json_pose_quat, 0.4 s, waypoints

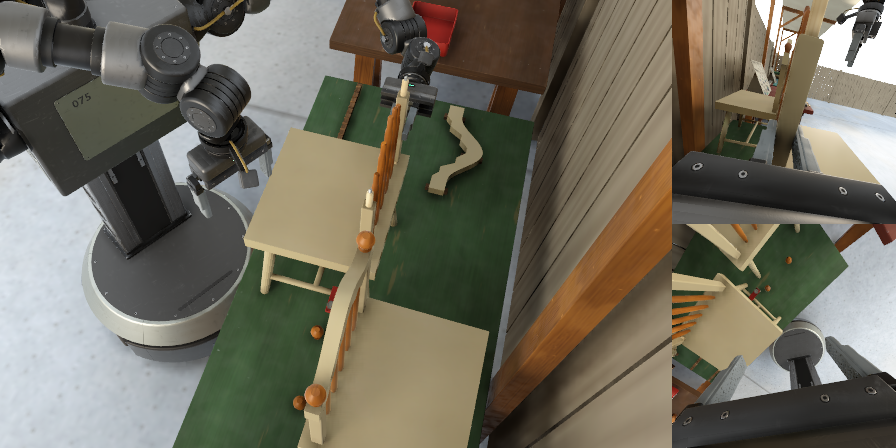R 456 30 534, 0 0 -100, 0 -100 0, 110. L 464 407 380, 53 -85 0, -85 -53 0, 21. Base. Camera 981 -229 1375, -38 34 -86, 66 75 1
{"right": {"position": [0.456, 0.030, 0.534], "rotation": [0.000, 1.000, 0.000, 0.000], "gripper": 0.110}, "left": {"position": [0.464, 0.407, 0.380], "rotation": [0.344, 0.617, -0.343, 0.619], "gripper": 0.021}, "base": [0.000, 0.000, 0.000]}

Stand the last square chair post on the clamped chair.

{"right": {"position": [0.456, 0.031, 0.534]}, "left": {"position": [0.463, 0.407, 0.368], "gripper": 0.000}, "base": [0.000, 0.000, 0.001]}
